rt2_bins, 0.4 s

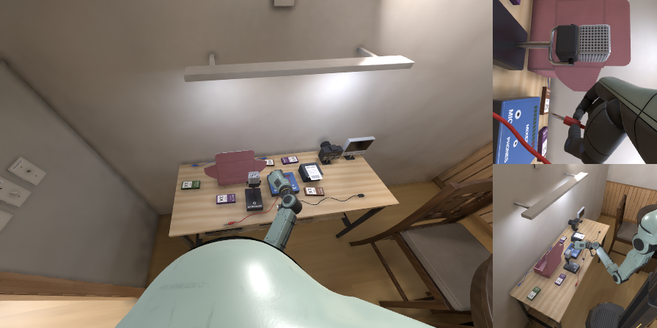R 606 -315 166, 58 -57 -58, 78 59 20, 1, tips 22 41 128, 24 68 130, 8 54 76, -14 52 67. Base. Camera 105 -15 947, 63 -12 -77, -19 -98 0

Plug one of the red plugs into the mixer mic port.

0 139 132 129 88 138 182 254 128 128 128 128 127 128 128 128 128 128 128 128 128 128 128
